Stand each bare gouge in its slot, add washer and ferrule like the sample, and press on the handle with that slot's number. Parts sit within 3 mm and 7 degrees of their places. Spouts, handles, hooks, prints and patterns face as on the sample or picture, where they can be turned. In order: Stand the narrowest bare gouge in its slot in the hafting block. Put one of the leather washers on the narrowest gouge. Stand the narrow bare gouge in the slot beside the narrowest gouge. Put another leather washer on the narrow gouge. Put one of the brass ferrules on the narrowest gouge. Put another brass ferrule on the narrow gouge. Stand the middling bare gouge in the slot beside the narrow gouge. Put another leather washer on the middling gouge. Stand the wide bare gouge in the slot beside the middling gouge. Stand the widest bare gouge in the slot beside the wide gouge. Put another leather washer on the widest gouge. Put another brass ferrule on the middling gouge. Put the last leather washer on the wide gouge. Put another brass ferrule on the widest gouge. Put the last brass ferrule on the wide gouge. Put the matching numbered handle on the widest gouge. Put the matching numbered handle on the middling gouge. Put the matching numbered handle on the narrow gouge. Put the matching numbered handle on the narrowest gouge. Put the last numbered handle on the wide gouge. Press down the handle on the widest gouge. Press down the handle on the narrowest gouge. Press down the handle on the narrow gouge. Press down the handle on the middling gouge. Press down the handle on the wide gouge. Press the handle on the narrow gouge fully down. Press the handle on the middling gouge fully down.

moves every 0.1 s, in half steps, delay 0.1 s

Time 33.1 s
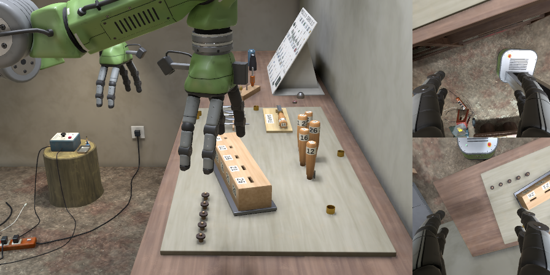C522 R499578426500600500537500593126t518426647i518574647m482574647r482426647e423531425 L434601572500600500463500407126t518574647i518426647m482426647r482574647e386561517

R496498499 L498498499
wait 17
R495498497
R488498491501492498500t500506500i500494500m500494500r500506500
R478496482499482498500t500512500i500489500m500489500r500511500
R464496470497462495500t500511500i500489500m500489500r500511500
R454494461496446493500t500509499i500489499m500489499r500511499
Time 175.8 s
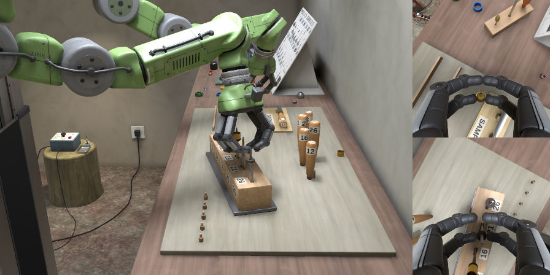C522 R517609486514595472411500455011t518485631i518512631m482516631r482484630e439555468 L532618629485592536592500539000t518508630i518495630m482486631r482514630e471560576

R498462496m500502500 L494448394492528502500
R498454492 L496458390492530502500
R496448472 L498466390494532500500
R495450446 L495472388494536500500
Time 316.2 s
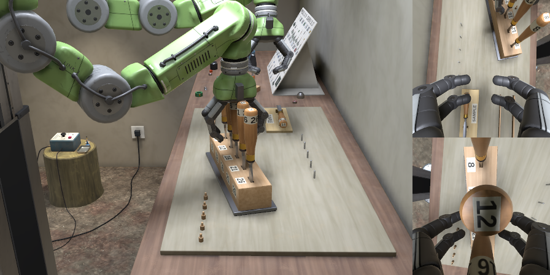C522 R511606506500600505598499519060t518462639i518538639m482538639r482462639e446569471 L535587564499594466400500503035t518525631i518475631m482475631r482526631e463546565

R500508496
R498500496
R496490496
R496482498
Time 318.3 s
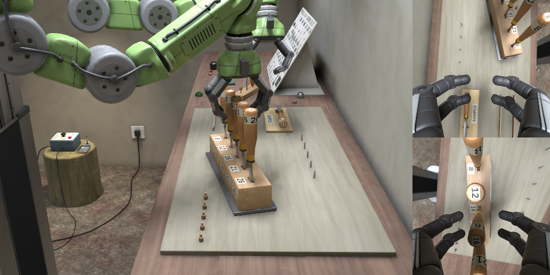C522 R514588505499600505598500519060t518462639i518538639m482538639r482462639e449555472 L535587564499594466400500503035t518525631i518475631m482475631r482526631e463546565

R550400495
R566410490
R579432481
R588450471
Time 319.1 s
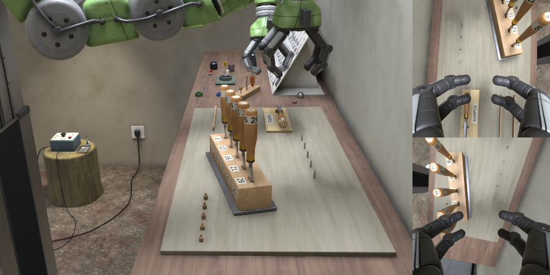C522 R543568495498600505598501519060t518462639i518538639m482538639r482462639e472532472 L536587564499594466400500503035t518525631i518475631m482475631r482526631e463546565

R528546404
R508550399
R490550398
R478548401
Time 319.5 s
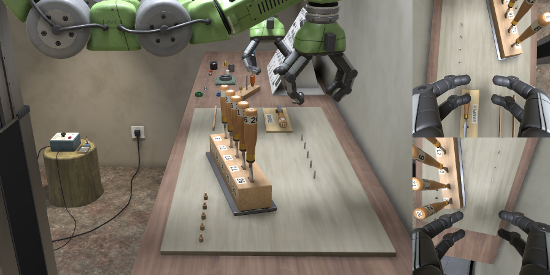C522 R549577475499600505598500519060t518462639i518538639m482538639r482462639e476537464 L535587564499594466400500503035t518525631i518475631m482475631r482526631e463546565

R469542410
R465536420
R471526442
R480514463
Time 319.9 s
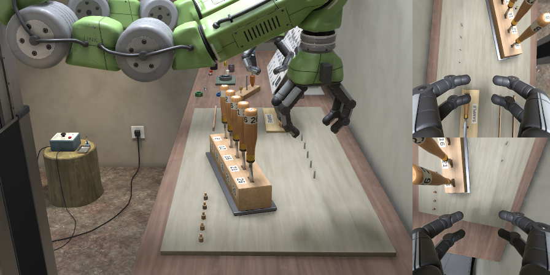C522 R542586456499600505598500519060t518462639i518538639m482538639r482462639e469546454 L535587564499594466400500503035t518525631i518475631m482475631r482526631e463546565

R489504483
R494502494
hold
hold
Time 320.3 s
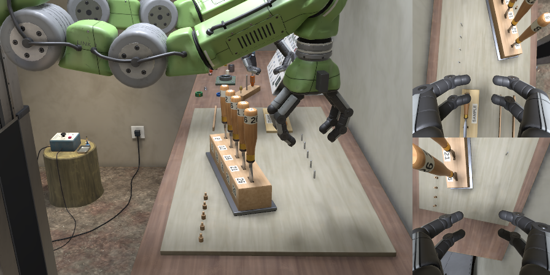C522 R541587454499600505598500519060t518462639i518538639m482538639r482462639e468547453 L535587564499594466400500503035t518525631i518475631m482475631r482526631e463546565

Re494448502
hold
R496496500
hold
R496498500
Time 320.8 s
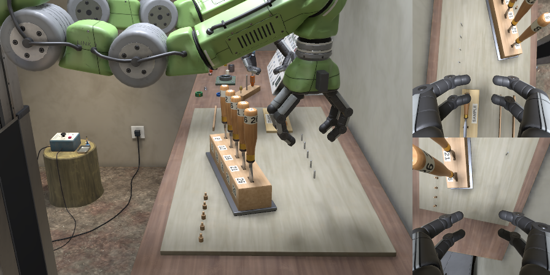C522 R541587454499600505598500519060t518462639i518538639m482538639r482462639e468547453 L535587564499594466400500503035t518525631i518475631m482475631r482526631e463546565

hold
hold
hold
hold
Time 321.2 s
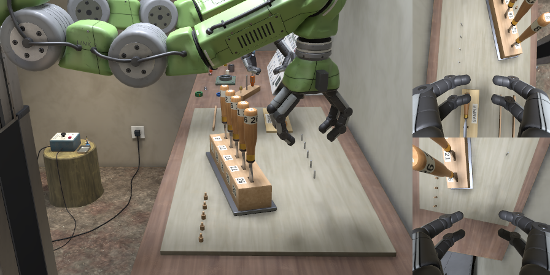C522 R541587454499600505598500519060t518462639i518538639m482538639r482462639e467547453 L535587564499594466400500503035t518525631i518475631m482475631r482526631e463546565

hold
hold
hold
hold
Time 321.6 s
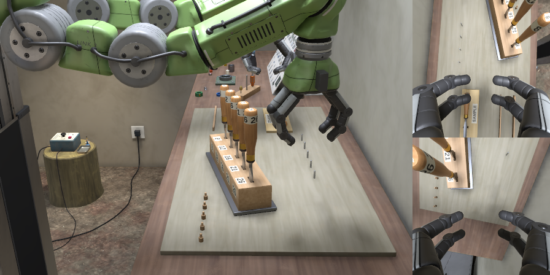C522 R541587454499600505598500519060t518462639i518538639m482538639r482462639e467547453 L535587564499594466400500503035t518525631i518475631m482475631r482526631e463546565

done
